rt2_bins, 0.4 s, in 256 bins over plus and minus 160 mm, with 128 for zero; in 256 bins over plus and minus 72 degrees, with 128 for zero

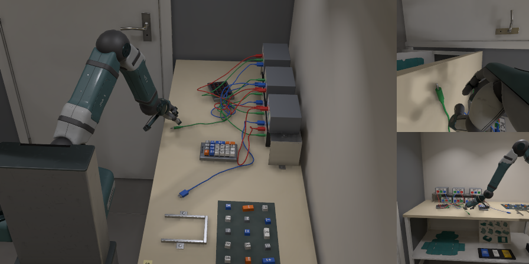R 611 -260 45, 22 -65 -73, 94 33 -1, 11, tips 17 28 106, 17 65 108, 6 43 74. Base. Camera -987 -426 1184, 80 5 -60, 6 -100 0

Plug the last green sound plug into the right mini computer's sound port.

0 127 129 110 124 127 130 224 128 128 128 128 128 128 128 128 128 128 128 128
